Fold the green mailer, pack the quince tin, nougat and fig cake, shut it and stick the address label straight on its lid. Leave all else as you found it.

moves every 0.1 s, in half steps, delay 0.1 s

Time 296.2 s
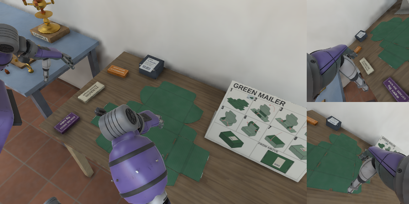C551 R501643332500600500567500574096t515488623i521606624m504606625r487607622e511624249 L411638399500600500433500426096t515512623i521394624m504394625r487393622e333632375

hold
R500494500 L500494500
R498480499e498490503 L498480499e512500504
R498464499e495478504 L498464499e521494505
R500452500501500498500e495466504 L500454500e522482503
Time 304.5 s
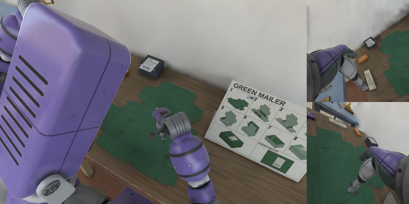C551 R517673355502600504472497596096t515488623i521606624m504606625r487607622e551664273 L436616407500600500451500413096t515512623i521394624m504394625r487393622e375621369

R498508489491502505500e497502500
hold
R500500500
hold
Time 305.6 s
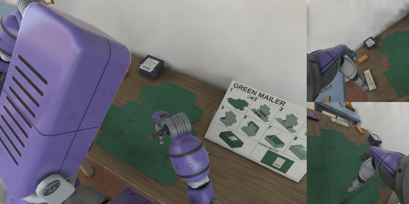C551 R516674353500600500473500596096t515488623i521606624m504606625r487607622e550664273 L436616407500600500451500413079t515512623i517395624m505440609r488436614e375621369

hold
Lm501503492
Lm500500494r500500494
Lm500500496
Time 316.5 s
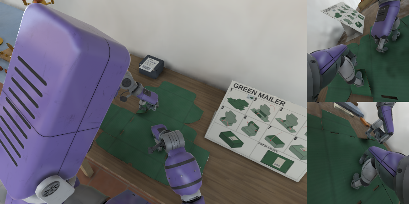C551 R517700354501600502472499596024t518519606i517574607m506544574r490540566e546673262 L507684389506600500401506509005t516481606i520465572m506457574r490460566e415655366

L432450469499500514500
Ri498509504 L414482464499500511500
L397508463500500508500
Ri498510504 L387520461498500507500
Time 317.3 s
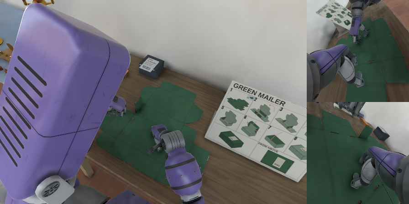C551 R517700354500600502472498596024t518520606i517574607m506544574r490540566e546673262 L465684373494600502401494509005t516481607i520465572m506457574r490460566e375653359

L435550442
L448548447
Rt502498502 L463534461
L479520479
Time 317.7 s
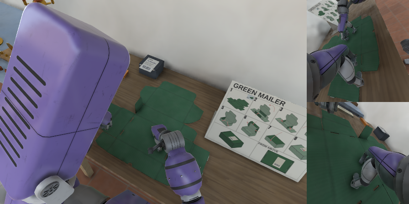C551 R517700354500600502472498596024t518520606i516574607m506544574r490540566e546672262 L453693362493600501401493509005t516481607i520465572m506457574r490460566e360649351

hold
hold
hold
Ri498511504
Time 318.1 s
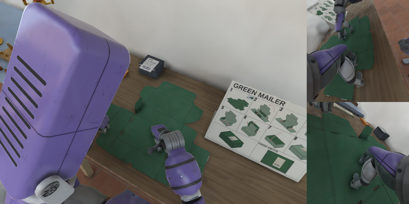C551 R517700354501600502472499596024t518520606i516574607m506544574r490540566e546672262 L452694361493600501401493509005t516481607i520465572m506457574r490460566e359648350

hold
Ri497511504 L501502504
L501504504
Rt501497502
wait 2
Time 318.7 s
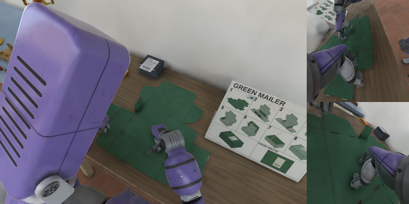C551 R517699354501600502472499596025t518520606i516575607m506544574r490540566e546672262 L452694361493600501401493509005t516481607i520465572m506457574r490460566e360648350

L503510500
L506520497
L506524497
L507524499
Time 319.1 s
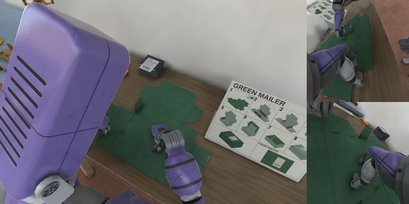C551 R517699354501600502472499596025t518519606i516575607m506544574r490540566e546672262 L453697360493600501401493509005t516481607i520465572m506457574r490460566e360650349

Rt501497501 L509524498
L509522498
L514514495
L517506492
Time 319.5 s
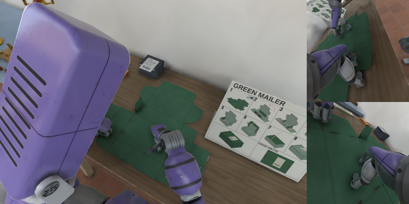C551 R517699354501600502472498596025t518519606i516575608m506544574r490540566e546672262 L455701360493600501401493509005t516481606i520465572m506457574r490460566e362653349

L513504494
L507502496
Ri497509504 L506492498
Ri498509504 L506482498
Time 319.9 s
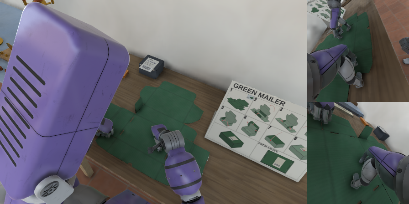C551 R517699354501600502472499596025t518519606i516575607m506544574r490540566e546672262 L456700359493600501401493509007t514482607i520465572m506457574r490460566e363654349

L510470496
L513462494
L520460490
L526458487
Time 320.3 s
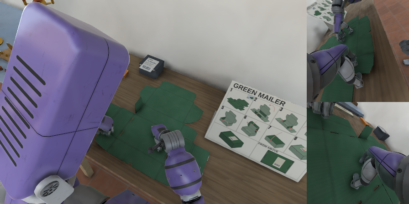C551 R517699354501600502472499596025t518519606i516575608m506544574r490540566e546672262 L458693358493600501401493509006t515482607i520465572m506457574r490460566e365653352

Rt502497501 L531462486
L526466487
L496474504
Ri498508504 L463488522
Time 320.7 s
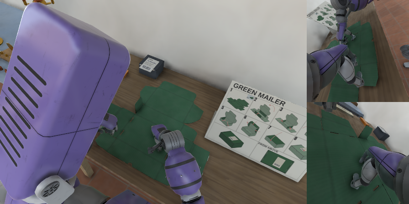C551 R517699354501600502472498596025t518519606i516575608m506544574r490540566e546672263 L461685356493600501401493509005t516481607i520465572m506457574r490460566e369654355

L450522528
L457554527
L476568516
L500570503
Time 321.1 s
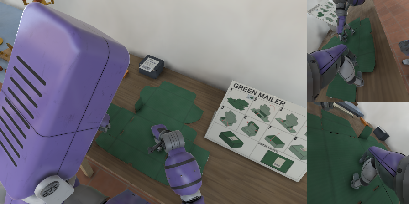C551 R517699354501600502472498596025t518519607i516575608m506544574r490540566e546672262 L452694360493600501401493509005t516481607i520465572m506457574r490460566e360650350

Rt502497500 L525548491499500493500
L542518484499500487500
L542484484501500489500
Rt501499500i498507503 L542460478
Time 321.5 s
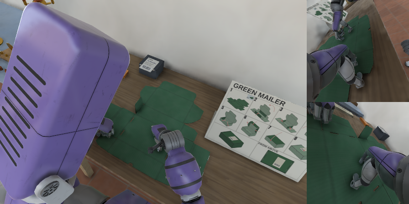C551 R517699354501600502473498596028t519517606i516577608m506544574r490540566e546672262 L458699358499600500400499509009t516485608i520465572m506457574r490460566e363655348

Rt498501500i500500501 L552446475
Rt498505500i501495499m500500498r500500499 L568442469
Rt499509498i501490497m500500497r500500497 L580460461498500491500
R496520496496500501500t502512498i502488497m500500497 L586484458497500484500
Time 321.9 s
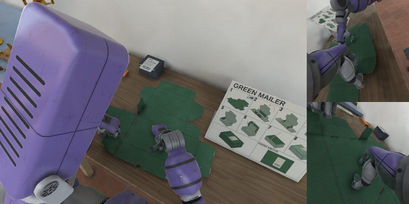C551 R517700354501600502473499596022t513521605i517572606m506544572r490540565e546672262 L470688351502600500400502509009t517485608i520465572m506457574r490460566e375661353

Rt504509499i501493499m500500497r500500497 L580514461498500480500
Rt504502501i500499501m500500497r500500497 L566538466498500483500
Rt503497502i499504502m500500497 L551550473499500487500
Rt503494503i499506503m500500497r500500497 L535550485
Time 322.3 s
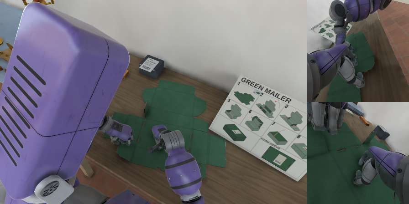C551 R517700354501600501473499596011t514529603i518565604m506544569r490540561e545673262 L484693344513599499401513509008t517484607i520465572m506457574r490460566e383670349

Rt502494503i499506503m500500497 L522536491
Rt503495502i499506502r500501499 L511512498
R497516497t502495502i499505502m500500501 L503480506500500503500
Rm500500502r500501502 L495452515500500508500
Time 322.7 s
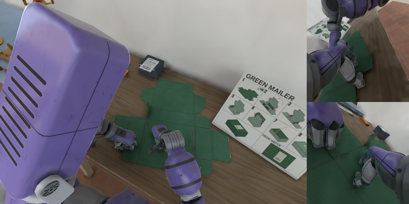C551 R517700354501600501473499596016t514525604i517569605m506544566r490541559e545673262 L486696343513599499401513509007t517483607i520465572m506457574r490460566e385671348

Rm500500503r500500503 L488430529501500513500
Rt502495502i499504502m500500503 L486424539501500513500
Rm500500503r500499503 L486430553501500513500
L481448568501502513500
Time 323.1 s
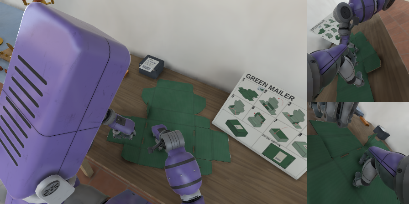C551 R517700354501600501473499596017t514525604i517570605m506544570r490541562e545673263 L483681351504600500401504509005t516481607i520465572m506457574r490460566e389663358

Ri499504502m500500502 L459476577501508513500
Rr500500501 L437504580501512510500
L426516579500512506500
Rm500500501r500500501 L422520583501512504500
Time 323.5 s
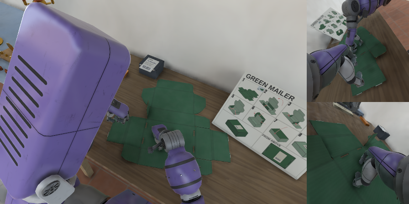C551 R517700354501600501473499596018t514524604i517571605m506544572r490540564e545673263 L470679368497600500401497517005t516481607i520465572m506457574r490460566e381655360

L423524582503512506500
L425528578503512506500
L433540566
L439552557500502503500
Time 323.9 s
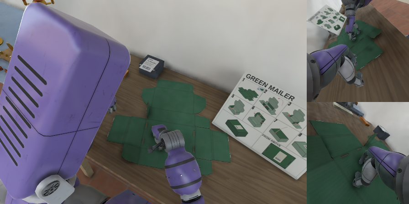C551 R517700354501600501473499596018t514524604i517571605m506544573r490540564e545673263 L454686385494600502403494524005t516481607i520465572m506457574r490460566e372651358

L452550543
L464542532
L481526517
hold
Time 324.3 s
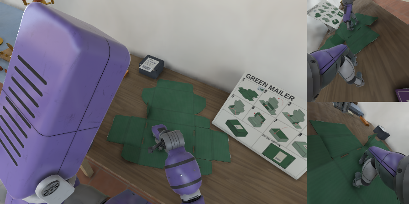C551 R517700354501600501473499596018t514524604i517571605m506544573r490540564e545673263 L446694392494600501403493524005t516481607i520465572m506457574r490460566e369651356

hold
L500500500
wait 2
L501500499
hold
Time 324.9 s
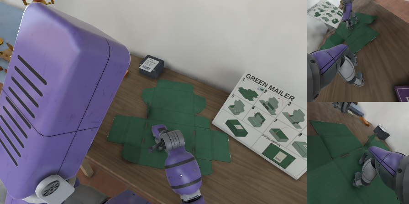C551 R517700354501600501473499596018t514524604i517571605m506544573r490540564e545673263 L446694392493600502403493524005t516481607i520465572m506457574r490460566e369651356

hold
hold
R492516497499502501500
R483516496499506501500
R470514497499510501500
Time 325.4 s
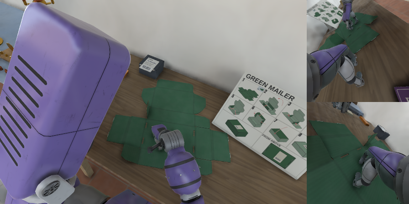C551 R516700354501600501475499597020t513523605i517571605m506544573r490540564e545673263 L446694392493600502403493524005t516481607i520465572m506457574r490460566e369651356

R458514498499514501500
R452514500500516500500
R449514503500516500500
R450514504499516501500
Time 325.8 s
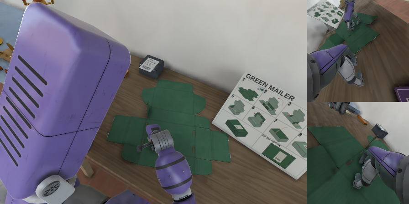C551 R508700355501600501486499599022t513521605i517572606m506544573r490540564e539677266 L446694392493600502403493524005t516481607i520465572m506457574r490460566e369651356

R452514506499516501500
R450514507499516501500
R450514507499516501500
R454514509499516499500
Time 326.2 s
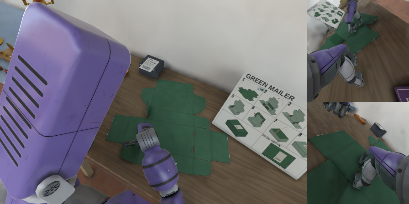C551 R498700357500600501498499600022t513521605i517572606m506544573r490540564e531681271 L446694392493600502403493524005t516481607i520465572m506457574r490460566e369651356

R457514509499516499500
R466514507500512500500
R474514504499506501500
R486514502499504501500
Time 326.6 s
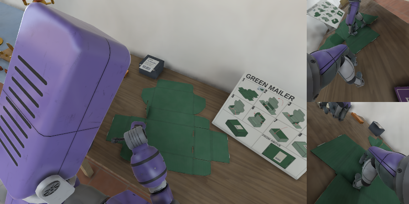C551 R492700359500600500506499600022t513521605i517573606m506544573r490540564e524683275 L446694392493600502403493524005t516481607i520465572m506457574r490460566e369651356

hold
hold
R496504498 L500484500
R499492499 L501464501
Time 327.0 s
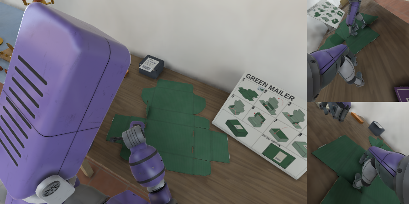C551 R491700359500600500507500600022t515521605i517573606m506544573r490540564e523684276 L446693392493600502403493524005t516481607i520465572m506457574r490460566e369651356

R510476496500496500500 L514444501
R527464494501488499500 L534432499500500497500
R553468490500480500500t500499501m500500502r500500502 L567442500499498496500
R576476486500472500500 L595458501498494494500
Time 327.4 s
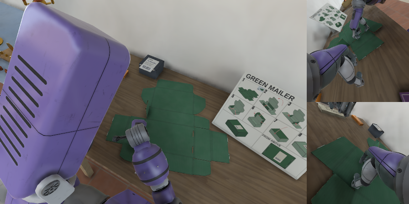C551 R497694357501600500499500600024t516520606i516574607m506544573r490540565e529681275 L454680392495600502403495524005t516481607i520465572m506457574r490460566e375649361

R586484485500468500500 L610472501497494494500
R585490484500468500500 L618476500499494493500
R564494488499476501500 L618478500500494492500
R542494492499484501500 L618478500500494492500
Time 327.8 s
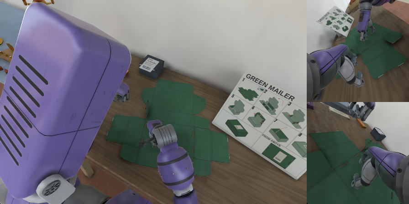C551 R514691354501600500476500597024t516519607i516574607m506544574r490540566e543674267 L479674392500600500402500519005t516481607i520465572m506457574r490460566e396652367

R521496497500492500500 L615478499499494493500
L606480499499494493500e583486512
L581486500500494494500
L554492500502496496500
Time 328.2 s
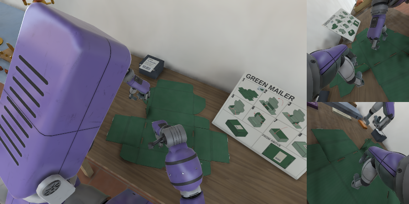C551 R517691354501600500473500596024t516519607i516574607m506544574r490540566e545673266 L502670391504600499401504515005t516481607i520465572m506457574r490460566e414649370

L524498500
hold
hold
hold
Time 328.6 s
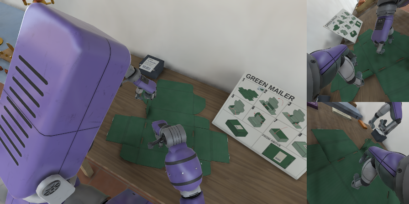C551 R517691354501600500473500596024t516519607i516574607m506544574r490540566e545673266 L505670391505600499401505514005t516481607i520465572m506457574r490460566e416649370

L501500501
Lt500500501i500501505m500500501
L500500500t501504508i500498526m499499511
Lt501515516i502472550m498486535
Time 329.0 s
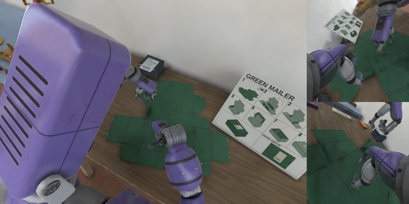C551 R517691354501600500473500596024t516519607i516574607m506544574r490540566e545673266 L505670391505600499401505514005t516482609i520466580m506457577r490460566e417649370

Lt500526515i504438547m499463546
Lt501526509i504433525m501442538
Lt499517501i502457503m502456517
Lt498507499i500482496m502473502
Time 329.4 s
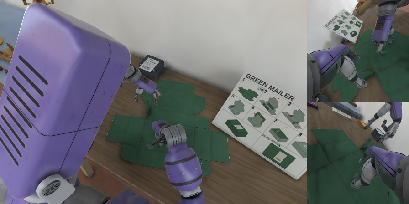C551 R517691354501600500473500596024t516519607i516574607m506544574r490540566e544673266 L505670391505600499401505514092t517510624i524399626m506406626r490460566e417649370

Lm500488499
Li500497499
hold
Lm500499500
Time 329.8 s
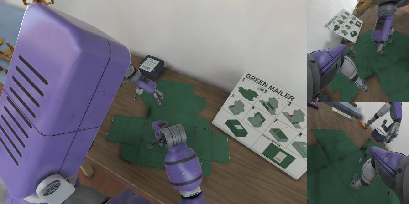C551 R517691354501600500473500596024t516519607i516574607m506544574r490540566e544673266 L505670391505600499401505514096t515512623i524394624m506394625r490460566e416649370

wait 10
L500502500t500492501i500507501m500504500
L500506500t500491501i500508501m500505500
L500512500i500508501m500505500
L500516500t500495500i500506500m500506500
L500518500t500495500i500505500m500505500
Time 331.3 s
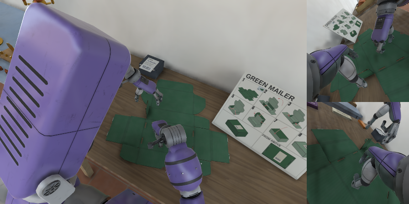C551 R517691354501600500473500596024t516519607i516574607m506544574r490540566e545673266 L505672391505600499401505514087t515503624i524403625m506399625r490460566e416650369

L500518500t500494500i500505500m500505500
L500520500t500494500i500505500m500505500
L501520501t500494500i500505500m500505500
L501518501t500494500i500505500m500505500
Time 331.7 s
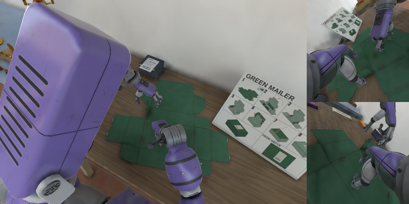C551 R517691354501600500473500596024t516519607i516574607m506544574r490540566e545673266 L505676391505600499401505514074t515496624i524409625m506405625r490460566e416652368

L501518499t500495500i500505500m500505500
L501518499t500495500i500505500m500505500
L500518500t500495500i500505500m500505500
L500520500t500495500i500505500m500505500
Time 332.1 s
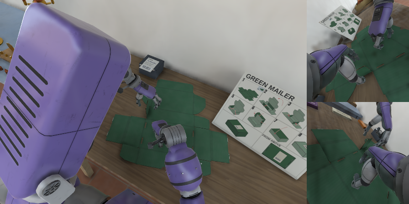C551 R517691354501600500473500596024t516519607i516574607m506544574r490540566e544673266 L505680391505600499401505514061t515490624i523416625m506412625r490460566e416653367

L500518500t500496500i500505500m500505500
L500518500t500496500i500505500m500505500
L500518500t500497500i500505500m501505500
L500512500t500496500i500505500m501505500
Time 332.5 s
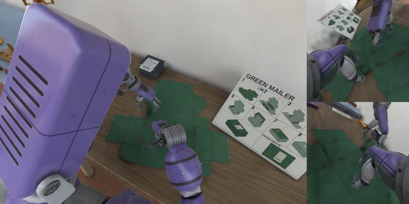C551 R517691354501600500473500596024t516519607i516574607m506544574r490540566e545673266 L505684391505600499401505514050t515485624i523422625m506418625r490460566e416655366

L500508500i500505500m500505500
Lt500496500i500505500m500505500
Lt500497500i500505500m500505500
Lt500496500i500505500m500505500
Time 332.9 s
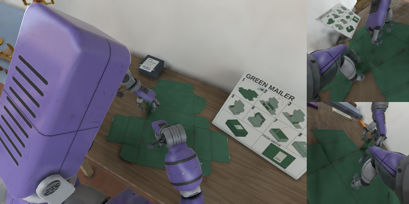C551 R517691354501600500473500596024t516519607i516574607m506544574r490540566e545673266 L505685391505600499401505514040t515481624i523428625m506424625r490460566e415655366

Lt500496500i500505500m500505500
Lt500496500i500505500m500505500
Lt500496500i500505500m500505500
Lt500496500i500505500m500505500
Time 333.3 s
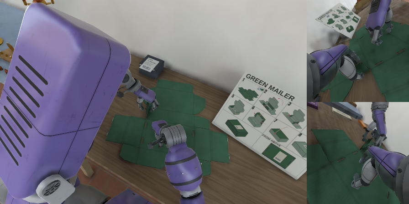C551 R517691354501600500473500596024t516519607i516574607m506544574r490540566e545673266 L505685391505600499401505514030t515477624i523434625m506430625r490460566e415655366

Lt500496500i500505500m500505500
Lt500496500i500505500m500505500
Lt500496500i500505500m500505500
Lt500496500i500505500m500505500
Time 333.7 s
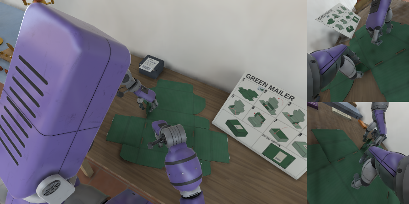C551 R517691354501600500473500596024t516519607i516574607m506544574r490540566e545673266 L505685391505600499401505514019t515472624i524440625m506436625r490460566e415655366

Lt500496500i500505500m500505500
Lt500495500i500505500m500505500
Lt500495500i500506500m500505500
Lt500495500m500505500
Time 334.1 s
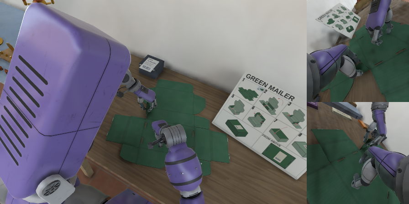C551 R517691354501600500473500596024t516519607i516574607m506544574r490540566e544673266 L505685391505600499401505514008t515467624i524446626m506442625r490460566e415655366

Lt500495500m500505500
Lt500495500m500505500
Lt500493497i499505498m500502498
Lt502480492i497512495m499508495r500499498
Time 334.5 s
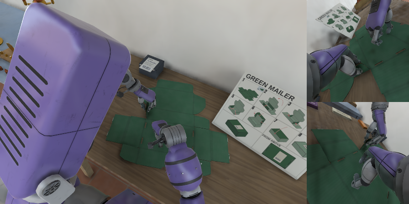C551 R517691354501600500473500596024t516519607i516574607m506544574r490540566e544673266 L505685391505600499401505514000t515463625i524449626m507448625r490460566e415655366

L499500501500502500500t504468483i495518491m498513491r500500497
L494500503500506500500t504466482i494519490m498515491
L487498506500510500500t504466482i494520490r500500497
L484498509500514500500i494520490m496514492r500500497
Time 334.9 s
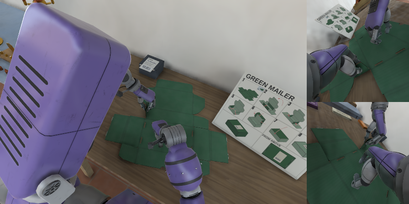C551 R517691354501600500473500596024t516519607i516574607m506544574r490540566e545673266 L504685392505600499402505519000t516461624i524450625m508449624r490460563e415655367

L482500510500516500500
L480500510500516500500r500500497
L480500510500516500500
L480500510500518500500
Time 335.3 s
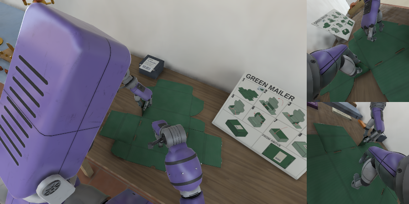C551 R517691354501600500473500596024t516519607i516574607m506544574r490540566e545673266 L499685394505600499405505530000t516461624i524450626m507449624r490460559e414654367

L480500510500518500500t505466482r500499498
L480500510500516500500
L481498509500516500500
L482498510500516500500i493521490r500499499
